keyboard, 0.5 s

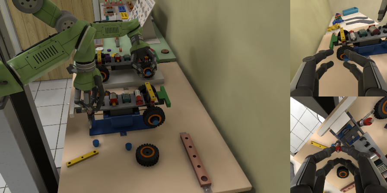R -184 517 664, 0 100 -1, 54 1 84, 9, tips 19 -13 146, 18 12 146, -18 7 145, -18 -3 146. L 8 508 903, 27 42 -87, -95 26 -17, 26, tips 18 21 147, 18 -21 146, -18 -21 147, -18 21 146. Base. Camera 670, 0 58 81, 100 0 0

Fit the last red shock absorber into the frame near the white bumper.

R> f3 thumb 0 -17 7 index 0 24 12 middle 0 24 12 ring 0 -25 14 L> x1
